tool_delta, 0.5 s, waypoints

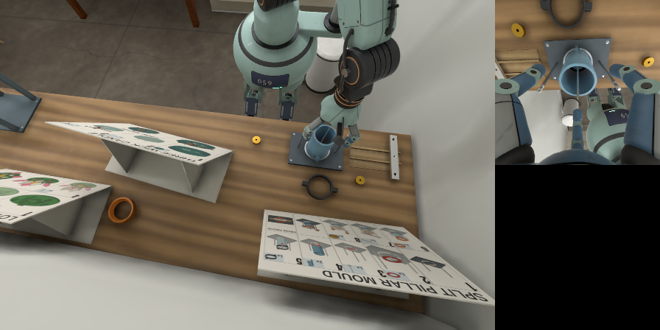R 197 580 306, 0 100 0, -74 0 67, 106, tips 0 -61 147, 53 31 147, -53 30 147. Base. Camera 731, -5 94 34, 100 6 0

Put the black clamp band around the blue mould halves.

R559477458499499438502t500499500i501501500m499501500 B500500500
